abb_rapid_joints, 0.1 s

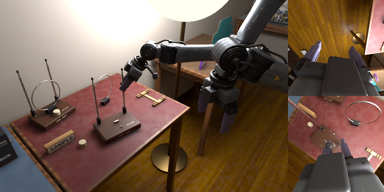R joints 17 1 22 80 13 -61 -12, 604 -462 193, 51 -23 -83, -41 -91 0, 32. L joints 24 -9 -41 89 22 -114 20, 462 -37 280, 0 0 -100, 0 -100 0, 94. Torso joints 771. Base. Camera 861 321 698, -35 -75 -56, -91 42 0
T_ROB_R: MoveAbsJ [17.4,1.2,22.0,79.6,12.9,-61.3,-12.0], vmax, fine, tool0;
T_ROB_R: g_MoveTo 32.3;
T_ROB_L: MoveAbsJ [23.6,-8.7,-40.6,88.7,22.5,-114.0,19.8], vmax, fine, tool0;
T_ROB_L: g_MoveTo 94.0;
Set_torso [771.3];
Set_base [0.0,0.0,0.0];

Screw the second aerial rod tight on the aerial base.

T_ROB_R: MoveAbsJ [15.4,-0.9,25.7,74.2,7.2,-47.8,-11.4], vmax, fine, tool0;
Set_base [0.2,0.0,0.0];
